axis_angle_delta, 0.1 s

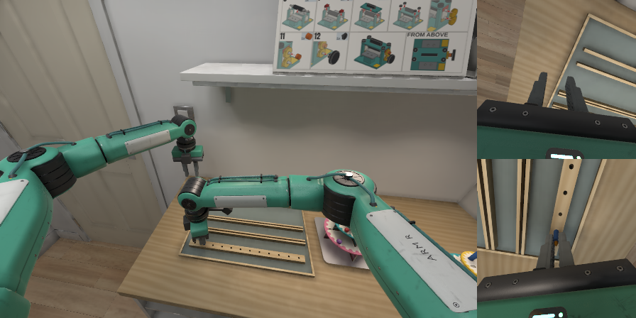R 484 192 51, -1 0 -100, -92 -38 0, 8. L 705 299 147, 0 0 -100, 19 -98 0, 30. Base. Camera 144 16 616, 82 13 -55, 15 -99 0

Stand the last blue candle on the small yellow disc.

right position: 0.0 -0.1 0.5; rotation: -0.93 -0.20 -0.32 0.1; gripper: 0.5
left position: 0.0 0.0 0.0
base: 0.0 0.0 0.0
